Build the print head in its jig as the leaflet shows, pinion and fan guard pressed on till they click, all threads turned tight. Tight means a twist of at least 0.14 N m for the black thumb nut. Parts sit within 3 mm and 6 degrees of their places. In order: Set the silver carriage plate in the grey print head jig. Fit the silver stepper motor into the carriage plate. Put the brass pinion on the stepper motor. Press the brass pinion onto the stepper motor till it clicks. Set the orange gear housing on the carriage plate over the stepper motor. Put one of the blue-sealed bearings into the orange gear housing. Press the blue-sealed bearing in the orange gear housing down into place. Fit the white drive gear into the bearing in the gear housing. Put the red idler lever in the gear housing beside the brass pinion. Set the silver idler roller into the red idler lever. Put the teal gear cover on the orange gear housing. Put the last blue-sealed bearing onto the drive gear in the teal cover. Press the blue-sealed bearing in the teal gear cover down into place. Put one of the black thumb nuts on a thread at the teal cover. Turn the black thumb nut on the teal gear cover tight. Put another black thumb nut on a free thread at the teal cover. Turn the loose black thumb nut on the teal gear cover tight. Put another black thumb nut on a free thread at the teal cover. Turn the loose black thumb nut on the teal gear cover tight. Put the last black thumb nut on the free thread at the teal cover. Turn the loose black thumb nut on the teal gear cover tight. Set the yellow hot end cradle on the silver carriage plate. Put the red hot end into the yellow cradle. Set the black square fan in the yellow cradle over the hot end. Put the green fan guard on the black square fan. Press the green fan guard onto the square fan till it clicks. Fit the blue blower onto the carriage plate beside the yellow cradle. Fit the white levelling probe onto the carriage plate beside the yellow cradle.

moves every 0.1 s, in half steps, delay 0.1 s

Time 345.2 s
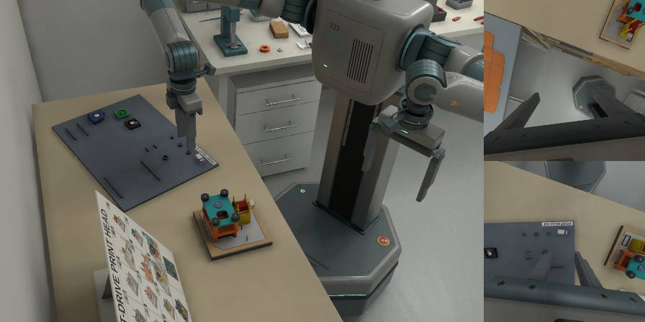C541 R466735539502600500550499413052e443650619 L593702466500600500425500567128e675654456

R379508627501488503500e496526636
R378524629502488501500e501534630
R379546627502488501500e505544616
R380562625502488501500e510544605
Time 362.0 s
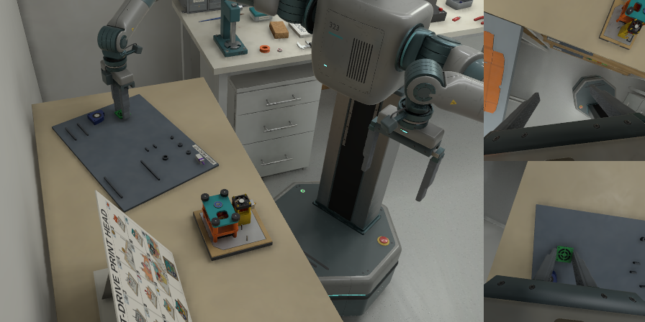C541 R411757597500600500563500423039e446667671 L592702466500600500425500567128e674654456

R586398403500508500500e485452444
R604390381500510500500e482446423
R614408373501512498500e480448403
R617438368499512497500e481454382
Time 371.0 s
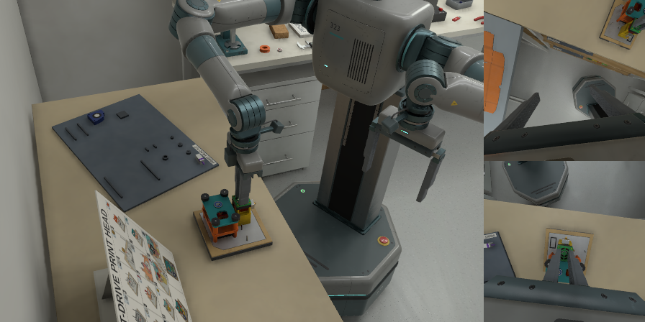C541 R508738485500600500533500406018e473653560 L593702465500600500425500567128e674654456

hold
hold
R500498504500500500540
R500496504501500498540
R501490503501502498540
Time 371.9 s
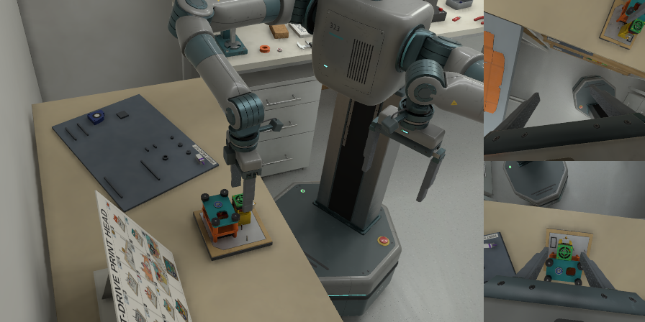C541 R508737485501600501532501405080e472652560 L593702465500600500425500567128e674654456

R436492561500506500500e450492558
R405498589500510500500
R384498607500512500500
R375498618500514500500
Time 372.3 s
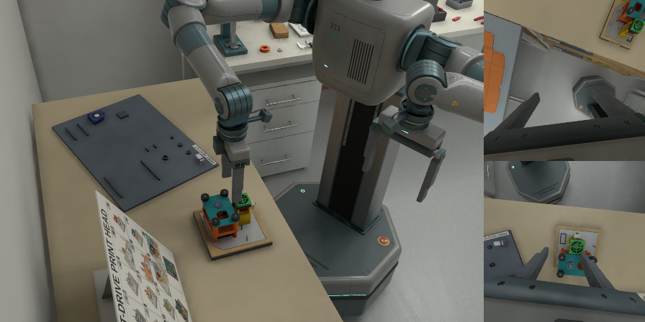C541 R499735493501600501530501404080e465649569 L593702465500600500425500567128e674654456

R372498623500514500500
R372500623500514500500
R370498622500514500500
R370498622500514500500e452506635
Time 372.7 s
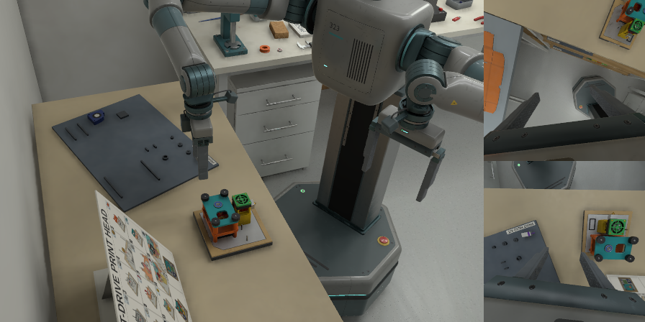C541 R478735513501600500522500402080e451649592 L593702465500600500425500567128e674654456

R370498622502514501500e462506634
R370498622502514501500e470510628
R370500622502516501500e477516625
R370500622502516501500e485514620
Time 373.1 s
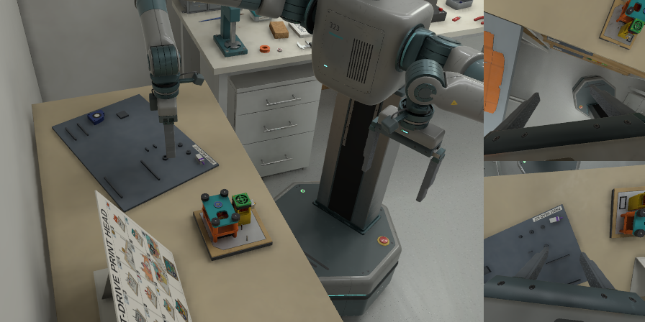C541 R456735533501600500514500401080e444650616 L593702466500600500425500567128e675654456

R370498622500514500500
R373498621500514500500
R372500623501514503500
R373510621501514503500
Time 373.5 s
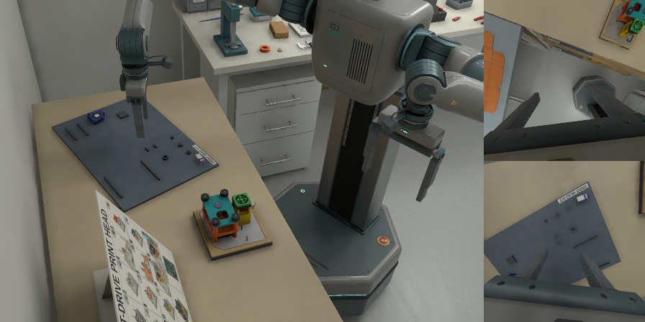C541 R433735553502600500505499400080e441653637 L593702466500600500425500567128e674654456

R371520620501514503500e504524573
R371542620502514501500e506528563
R375558618502514501500
R386564608502514501500
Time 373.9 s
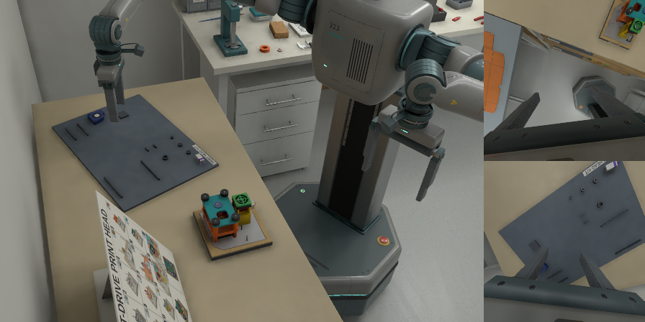C541 R411738573501600499496500400080e442657652 L592702466500600500425500567128e674654456

R404556591501512503500
R432540564
R460522539501504503500
R482508517
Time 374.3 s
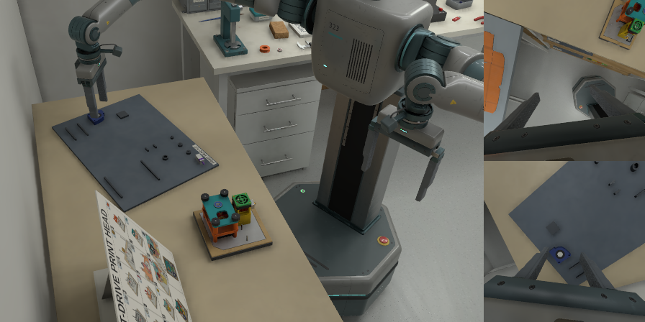C541 R394748590502600500489500401080e443663657 L592702466500600500425500567128e674654456

hold
hold
R503498499
hold
hold
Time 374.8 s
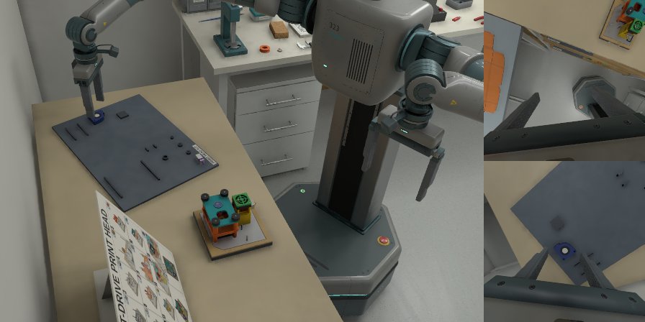C541 R391749592501600500489500401080e443664658 L592702466500600500425500567128e674654456

hold
R504498498
hold
R504498498
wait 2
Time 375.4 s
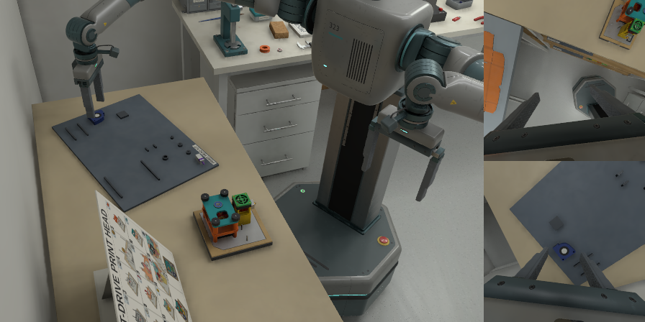C541 R392750591501600500489500401080e442664657 L592702466500600500425500567128e674654456

hold
R503504502
R503512502500502500500
R503524502
R502534501500504500500
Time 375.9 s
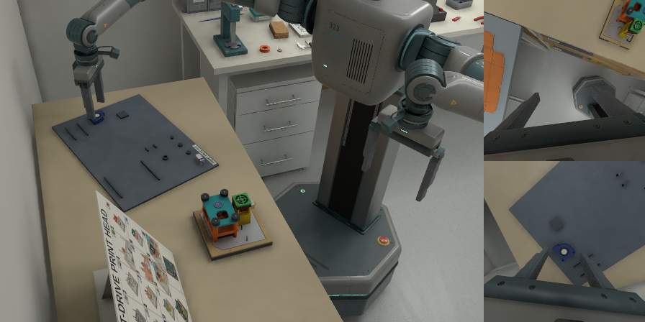C541 R392751591501600500488500401080e442664657 L592702466500600500425500567128e674654456

R500534500
R500530500
R502520501
hold
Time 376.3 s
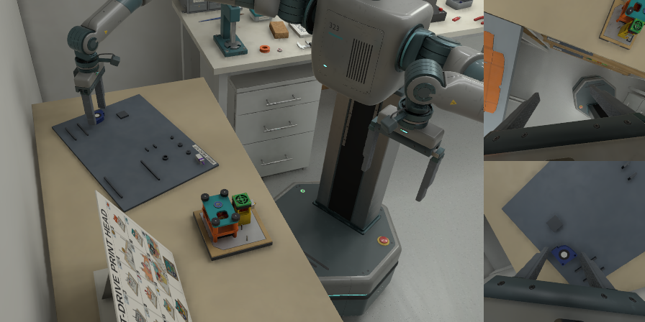C541 R392757591501600500487501401080e442666656 L592702466500600500425500567128e674654456

hold
R502500501
hold
hold
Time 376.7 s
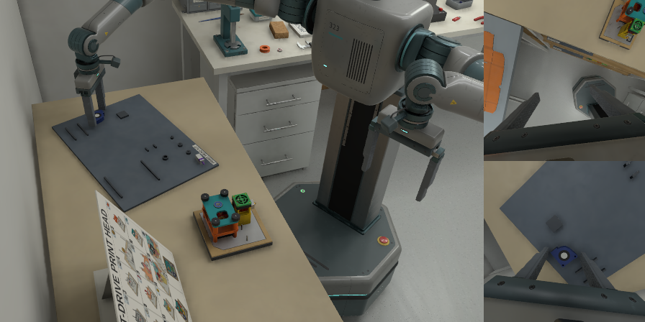C541 R392758591501600500487500401080e442667656 L592702466500600500425500567128e674654456

hold
R502496501499500502494
hold
hold
R502498501500500500494
